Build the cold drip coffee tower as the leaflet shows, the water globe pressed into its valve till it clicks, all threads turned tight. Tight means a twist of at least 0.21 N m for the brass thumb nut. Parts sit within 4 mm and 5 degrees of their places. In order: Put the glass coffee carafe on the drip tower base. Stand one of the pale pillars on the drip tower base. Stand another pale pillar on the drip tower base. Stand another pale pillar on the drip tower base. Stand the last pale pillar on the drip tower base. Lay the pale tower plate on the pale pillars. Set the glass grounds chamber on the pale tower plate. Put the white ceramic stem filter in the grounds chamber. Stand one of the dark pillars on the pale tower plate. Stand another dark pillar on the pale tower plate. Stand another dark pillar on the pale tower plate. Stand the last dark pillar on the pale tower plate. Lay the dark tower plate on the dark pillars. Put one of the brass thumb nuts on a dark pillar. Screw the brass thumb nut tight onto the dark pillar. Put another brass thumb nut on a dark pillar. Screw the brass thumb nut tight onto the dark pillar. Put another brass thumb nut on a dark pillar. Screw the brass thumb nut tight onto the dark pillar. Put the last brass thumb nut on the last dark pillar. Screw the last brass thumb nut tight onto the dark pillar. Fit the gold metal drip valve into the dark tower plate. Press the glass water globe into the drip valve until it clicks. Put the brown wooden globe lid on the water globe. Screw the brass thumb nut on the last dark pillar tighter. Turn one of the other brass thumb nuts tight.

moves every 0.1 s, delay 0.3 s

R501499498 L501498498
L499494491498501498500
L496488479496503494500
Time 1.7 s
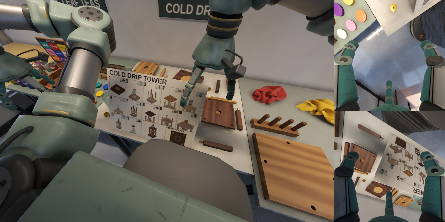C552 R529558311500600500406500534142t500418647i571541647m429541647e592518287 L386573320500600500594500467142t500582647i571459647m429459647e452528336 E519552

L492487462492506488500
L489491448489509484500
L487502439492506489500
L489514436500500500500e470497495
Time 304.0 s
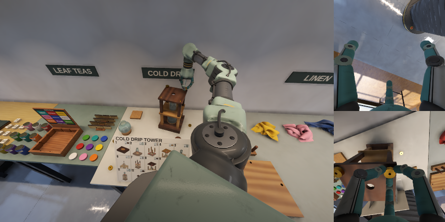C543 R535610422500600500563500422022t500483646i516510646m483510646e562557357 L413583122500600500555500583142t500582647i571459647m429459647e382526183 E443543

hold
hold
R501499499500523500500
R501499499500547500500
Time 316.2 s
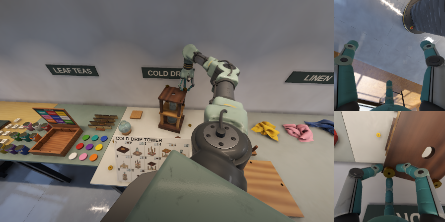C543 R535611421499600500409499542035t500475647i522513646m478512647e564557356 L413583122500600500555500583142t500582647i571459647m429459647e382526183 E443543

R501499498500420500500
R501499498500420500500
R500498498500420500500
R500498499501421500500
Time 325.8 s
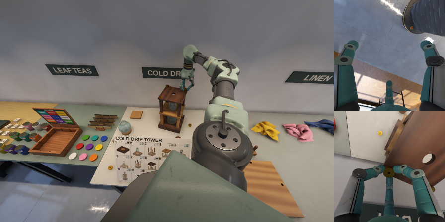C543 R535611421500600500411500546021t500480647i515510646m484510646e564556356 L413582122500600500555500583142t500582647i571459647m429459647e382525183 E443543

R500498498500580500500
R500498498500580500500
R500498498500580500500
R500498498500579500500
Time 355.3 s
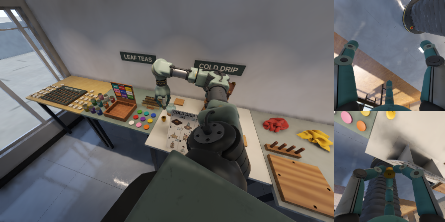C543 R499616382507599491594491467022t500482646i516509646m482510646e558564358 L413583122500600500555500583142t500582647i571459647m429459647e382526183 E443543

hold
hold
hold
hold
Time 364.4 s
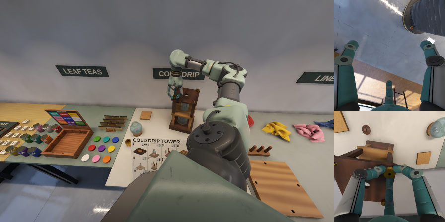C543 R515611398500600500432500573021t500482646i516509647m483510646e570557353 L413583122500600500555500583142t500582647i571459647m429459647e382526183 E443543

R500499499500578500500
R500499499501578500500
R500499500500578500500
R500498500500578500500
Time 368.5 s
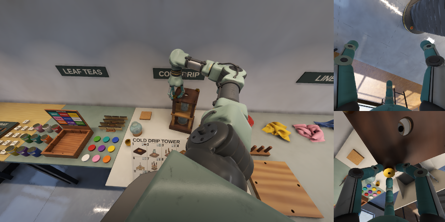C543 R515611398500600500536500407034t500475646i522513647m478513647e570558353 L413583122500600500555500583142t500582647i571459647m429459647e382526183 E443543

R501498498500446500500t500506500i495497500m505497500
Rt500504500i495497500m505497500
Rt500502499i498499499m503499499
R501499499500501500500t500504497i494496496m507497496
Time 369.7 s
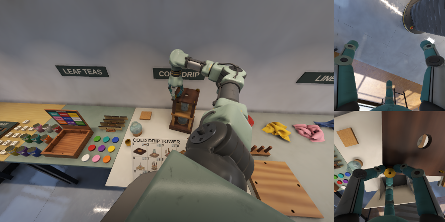C543 R515611398500600500561500420022t500481646i518509647m485509646e570558353 L413583122500600500555500583142t500582647i571459647m429459647e382526183 E443543

R501498498500580500500
R501498498500579500500
R501498498500579500500
R500498498500579500500
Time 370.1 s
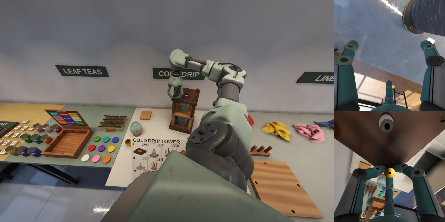C543 R515611398500600500477500403022t500481646i518509647m485509646e570558353 L413583122500600500555500583142t500582647i571459647m429459647e382526183 E443543

R500498498500580500500
R500498498500580500500
R500498498500580500500
R500498498500580500500i487495494m510495495
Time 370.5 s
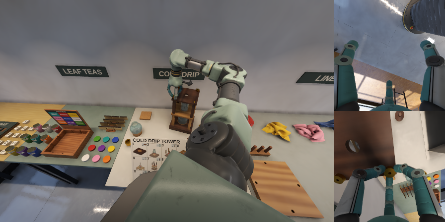C543 R515611398500600500410500456022t500481646i518509647m485509646e570557353 L413583122500600500555500583142t500582647i571459647m429459647e381526183 E443543

R500498498500579500500
R500498498500579500500
R501498498500579500500
R501498498500580500500
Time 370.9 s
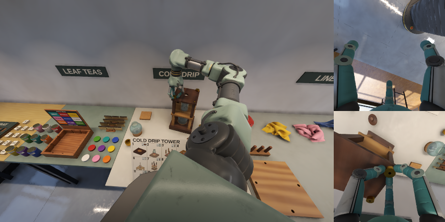C543 R515611398500600500409500543022t500481646i517509647m485509646e570557353 L413583122500600500555500583142t500582647i571459647m429459647e381526183 E443543

R501498499500580500500
R501498499500580500500
R500498499500580500500
R500498498500580500500
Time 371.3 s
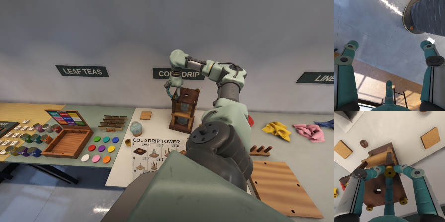C543 R515611398500600500475500597022t500481646i517510647m484509646e570557353 L413583122500600500555500583142t500582647i571459647m429459647e381526183 E443543

R500498498500579500500
R501498498500575500500
R501498498500555500500
hold
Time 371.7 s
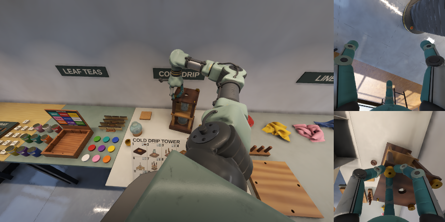C543 R515611398500600500560500580022t500481646i517510647m484509646e570557353 L413583122500600500555500583142t500582647i571459647m429459647e382526183 E443543

hold
hold
hold
hold
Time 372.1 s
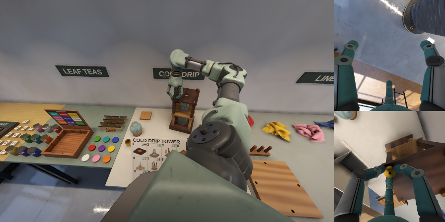C543 R515611398500600499594500535022t500481646i517510647m484509646e570557353 L413583122500600500555500583142t500582647i571459647m429459647e382526183 E443543

Rt500504498i493497497m505497497
R501498499500498500500t500499500i499500500m501500500
Rt500498500i501501500m499501500
R501498499500494500500t500497500i502501500m498501500
R500498498501474500500t500497500i503502500m497502500
R500499498501451500500t500496500i504502500m495503500
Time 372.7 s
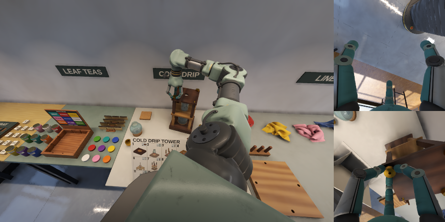C543 R515611398500600500594500534024t500480647i518510647m483509647e570557353 L413583122500600500555500583142t500582647i571459647m429459647e382526183 E443543

R500499498500433500500i503502500
R501499499500425500500
R501498499500422500500m499501500
R501498499500421500500
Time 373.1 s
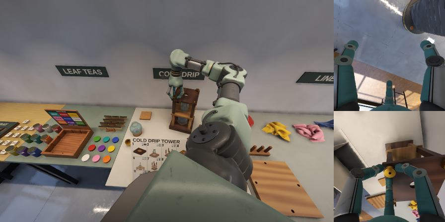C543 R515611398500600500578500562032t500476647i521512647m480511647e570557353 L413583122500600500555500583142t500582647i571459647m429459647e382526183 E443543

R501498498500421500500
R501499498500421500500
R500499498500420500500
R501499499500420500500
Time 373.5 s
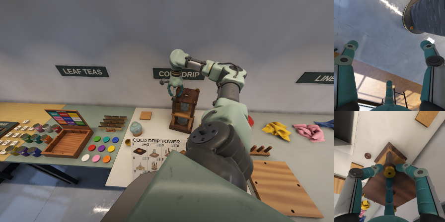C543 R515611398500600500504500600035t500475647i522513647m478513647e570557353 L413583122500600500555500583142t500582647i571459647m429459647e382526183 E443543

R501499499500420500500
R501498499500421500500
R500498498500421500500
R500499498500421500500
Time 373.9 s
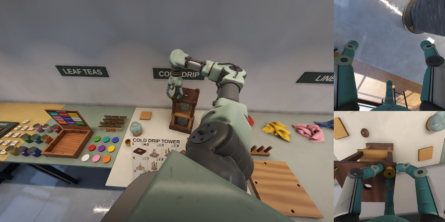C543 R515611398500600500425500566035t500475647i522513647m478513647e570558353 L413583122500600500555500583142t500582647i571459647m429459647e382526183 E443543

R500499498500421500500
R501498499500421501500
R501498498500421500500
R501498499500420500500
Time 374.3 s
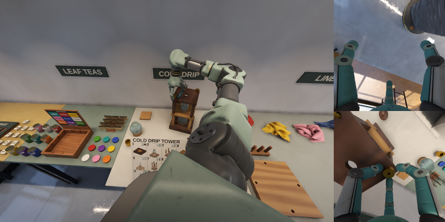C543 R515611398500600500401500484035t500475647i522513647m478513647e569558353 L413583122500600500555500583142t500582647i571459647m429459647e382526183 E443543

R501499498500420500500
R501499498500420500500
R501499498500421501500
R501498499500421501500
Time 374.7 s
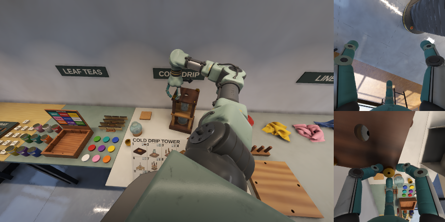C543 R515611398500600500450500413035t500475647i522513647m478513647e569558353 L413583122500600500555500583142t500582647i571459647m429459647e382526183 E443543

R501498499500421500500
R501498499501421500500t500504500i496498500m504498500
R501499498500421500500t500505500i495497500m505497500
R501499498500425500500t500505500
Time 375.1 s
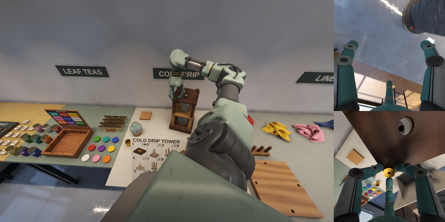C543 R515611398500600500536500407035t500475647i522513647m478513647e570558353 L413583122500600500555500583142t500582647i571459647m429459647e382526183 E443543

R501499498500445500500t500505500i495497500m505497500
Rt500499500i495497500m505497500
R500498498500489500500t500501499i498499499m503499499
R500499499500502500500t500505498i494496497m506498497
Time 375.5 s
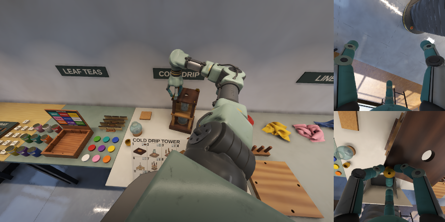C543 R515611398500600500594500466026t500479647i518510647m482510647e569559353 L413583122500600500555500583142t500582647i571459647m429459647e382526183 E443543

R500499499500525501500t500509496i490494494m510496494
R501499499500549501500t500510496i488493493m512495493
R501498498500567500500t500508497m511495495
R501498498500575500500
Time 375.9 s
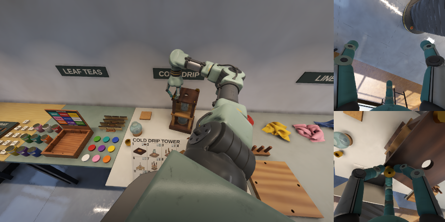C543 R515611398500600500598499479023t500480646i517510647m483509647e569559353 L413583122500600500555500583142t500582647i571459647m429459647e381526183 E443543

R501498498500578500500i488494494
R501498498500579500500
R501498498500580500500
R501498498500580499500
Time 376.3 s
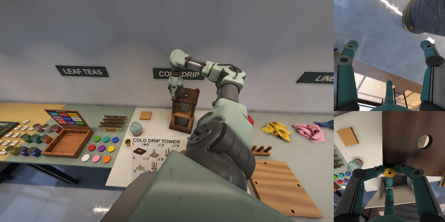C543 R515612398500600500561500421022t500481646i517509647m484509646e570559353 L413583122500600500555500583142t500582647i571459647m429459647e382526183 E443543

R501498498500580499500
R501498498500580500500
R501498498500580500500
R501498498500579500500
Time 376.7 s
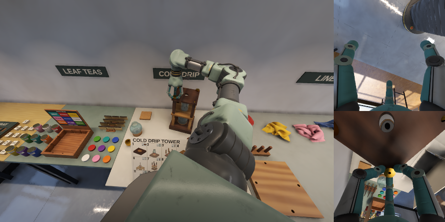C543 R515611398500600500477500403022t500481646i517509647m484509646e570558353 L413583122500600500555500583142t500582647i571459647m429459647e382526183 E443543

R501498498500579500500
R500498498500579500500
R500498498500580500500
R500498498500580500500
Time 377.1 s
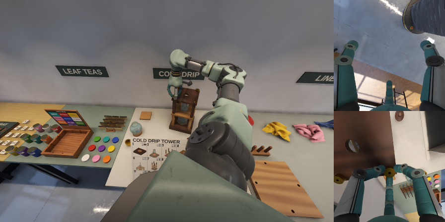C543 R515612398500600500410500456022t500481646i517509647m484509646e570558353 L413583122500600500555500583142t500582647i571459647m429459647e382526183 E443543

R500498498500580500500
R501498498500579500500
R501498498500579500500
R500498498500579500500
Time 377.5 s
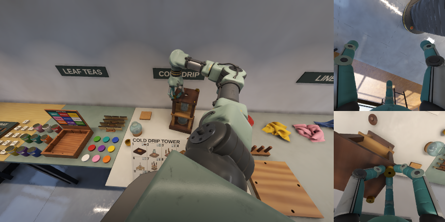C543 R515612398500600500409500542022t500481646i517509647m484509646e570558353 L413583122500600500555500583142t500582647i571459647m429459647e381526183 E443543

R500498498500580500500
R500498498500580500500
R500498498501580500500
R501498498501580500500
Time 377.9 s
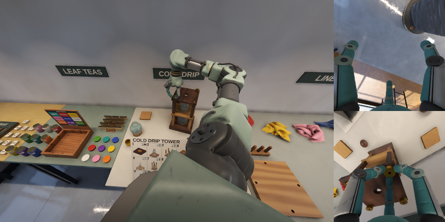C543 R515612398500600500475500597022t500481646i517509647m484509646e570558353 L413583122500600500555500583142t500582647i571459647m429459647e381526183 E443543

R501498499501579500500
R501498499500575500500
R500498499500555500500
hold
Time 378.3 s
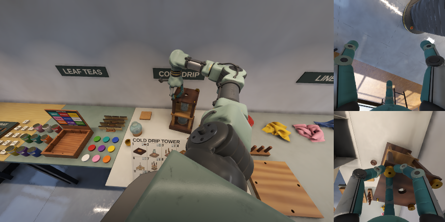C543 R515612398500600500560500580022t500481646i517509647m484509646e570558353 L413583122500600500555500583142t500582647i571459647m429459647e381526183 E443543

R501498498500513500500
R501498498
hold
Rt501508497i487495494m509494495
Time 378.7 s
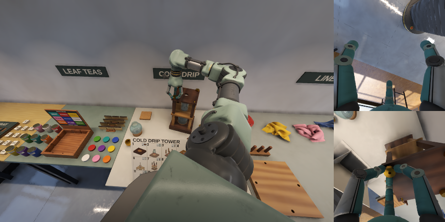C543 R515612398500600500594500535022t500481646i517509647m484509646e570558353 L413583122500600500555500583142t500582647i571459647m429459647e382526183 E443543

hold
R501498499500499500500t500504499i493497498m505497498
R501498499500498500500t500499500i500499500m501500500
Rt500498500i502500500m499501500
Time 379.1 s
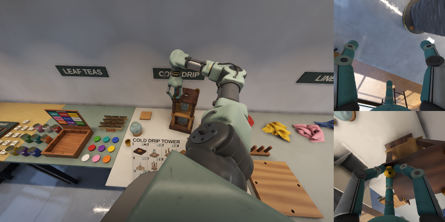C543 R515612398500600500594500533022t500481646i517510647m484509646e570557353 L413583122500600500555500583142t500582647i571459647m429459647e382526183 E443543

R500498498500498500500t500497500i503501500m498502500
R500499498501485500500t500497499i503502499m497502499
R500499498501462500500t500496500i503502500m496503500
R501499499500440500500i502502500
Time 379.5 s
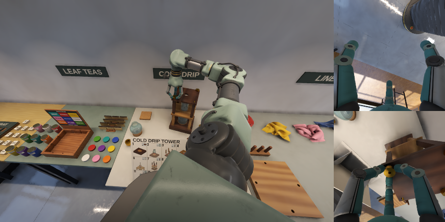C543 R515612398500600499594500534025t500479647i519510647m483509647e570558353 L413583122500600500555500583142t500582647i571459647m429459647e382526183 E443543

R501498499500428500500m497502500
R501499499500423500500t500499500
R501499498500421500500
R501498498500421500500
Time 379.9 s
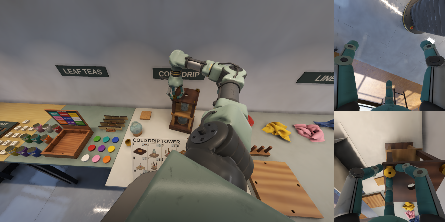C543 R515612398500600500571500570033t500476646i522512647m479512647e570557353 L413583122500600500555500583142t500582647i571459647m429459647e382526183 E443543

R501498498500421500500
R501498498500421500500
R500499499500420500500
R501499499500420500500
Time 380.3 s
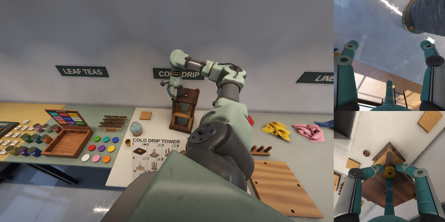C543 R515612398500600500492500600035t500475646i522513647m478513646e570558353 L413583122500600500555500583142t500582647i571459647m429459647e382526183 E443543

R500499499500420500500
R501498498500421500500
R501499498500421500500
R501499498500421500500
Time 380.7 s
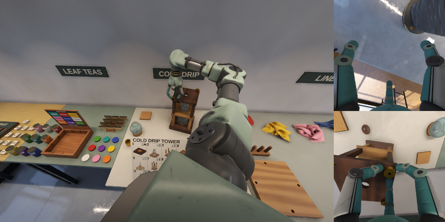C543 R515612398500600500418500557035t500475646i522513647m478513646e570558353 L413583122500600500555500583142t500582647i571459647m429459647e382526183 E443543

R501498499500420500500
R500498499500420500500
R500499498500420500500
R500499498500421500500
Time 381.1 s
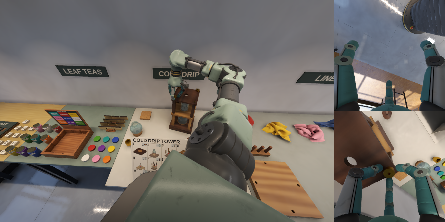C543 R515612398500600500404500472035t500475646i522513647m478513646e570558353 L413583122500600500555500583142t500582647i571459647m429459647e382526183 E443543

R501499498500421500500
R501498498500421500500
R501498498500420501500e500499501
R501498498500420501500
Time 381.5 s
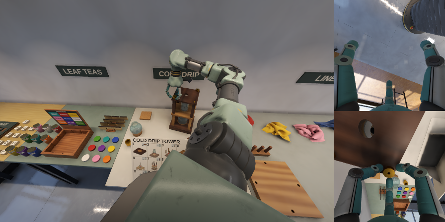C543 R515612398500600500461500408035t500475646i522513647m478513646e569559353 L413583122500600500555500583142t500582647i571459647m429459647e382526183 E443543

R501498499500421501500
R501499499501421500500t500504500i495497500m504498500
R501499499501421500500
R501499498500434500500t500504500i495497500m504498500
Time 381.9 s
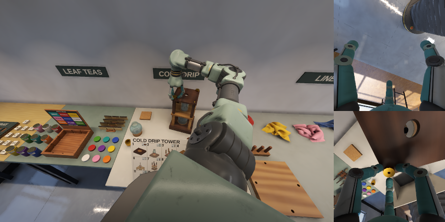C543 R515612398500600499547500412035t500475646i522513647m478513646e570559353 L413583122500600500555500583142t500582647i571459647m429459647e381526183 E443543

R501498498500458500500t500504500i495497500m504498500
Rt500504500i497498499m504498500
R501499498500494500500t500499500i500499499m504498500
R501499498500513500500t500502499i496497498m502499499
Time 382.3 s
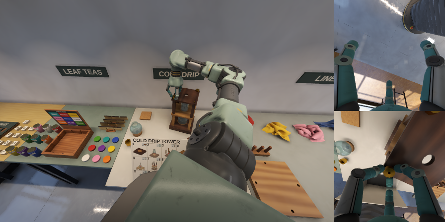C543 R515612398500600500596500473026t500479646i518510647m482511646e570559353 L413584122500600500555500583142t500582647i571459647m429459647e381526183 E443543

R501499499500537500500t500505498i492494497m506497497
R500499499500559500500t500508497i490494496m506496496
R500499499500572500500m506495497
R500498498500577500500
